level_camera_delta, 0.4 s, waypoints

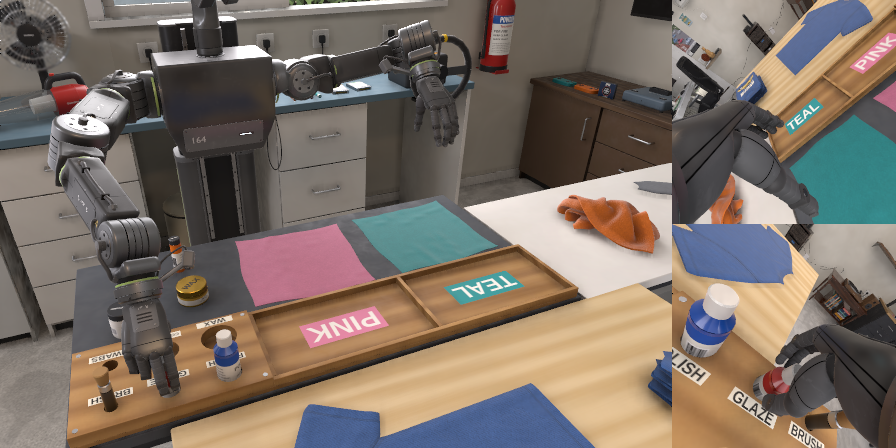R -253 556 543, 0 100 0, 38 0 -93, 36, tips 12 15 105, 20 64 105, 6 64 105, -8 34 55, -18 33 49. L 195 371 1046, 0 100 0, -37 0 93, 81, tips 13 10 103, 18 -89 104, 3 -90 105, -11 -90 102, -24 -88 86. Base. Camera 618, 0 49 87, 100 1 0

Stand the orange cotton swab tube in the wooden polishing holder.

R495448524500500500495t501505499i499498500m500498499r500500501l500500501 L500500500500500500500 B500500500
